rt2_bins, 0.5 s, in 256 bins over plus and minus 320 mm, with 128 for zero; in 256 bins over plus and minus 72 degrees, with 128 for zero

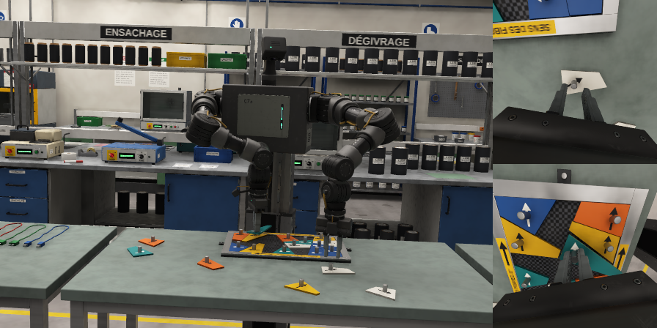R 314 35 64, 0 -1 -100, -88 -47 0, 12. L 527 342 61, -1 0 -100, 8 100 0, 28. Base. Camera 2239 487 581, -96 -25 -14, -26 97 4

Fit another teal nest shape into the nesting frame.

0 128 128 121 129 128 127 255 129 128 124 128 128 128 189 128 128 128
